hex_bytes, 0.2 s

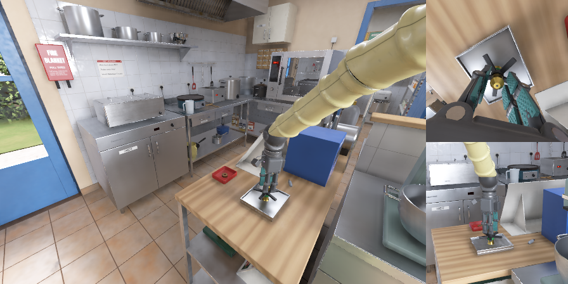R 229 463 566, 1 100 0, -3 0 100, 34. Base. Camera 551, 0 42 91, 100 0 0

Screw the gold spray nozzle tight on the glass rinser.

8028028048107FF2E2B2B800800800
